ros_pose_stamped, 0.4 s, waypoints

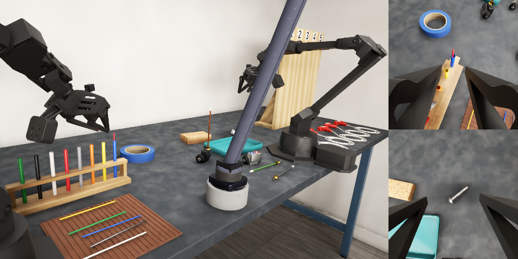R 320 -470 1001, 54 4 -84, 7 -100 -1, 66. L 230 208 956, 21 -63 -74, -94 -35 3, 30. Camera -379 484 1140, 70 -67 -26, -68 -73 5
right_pose: {position: {x: 0.3204, y: -0.4698, z: 1.0005}, orientation: {x: -0.959, y: -0.030, z: -0.282, w: 0.014}}
right_gripper: {position: 0.0660}
left_pose: {position: {x: 0.2299, y: 0.2084, z: 0.9565}, orientation: {x: 0.770, y: -0.527, z: 0.287, w: 0.215}}
left_gripper: {position: 0.0300}

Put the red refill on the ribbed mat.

left_pose: {position: {x: 0.2322, y: 0.2028, z: 0.9495}, orientation: {x: 0.771, y: -0.526, z: 0.287, w: 0.216}}
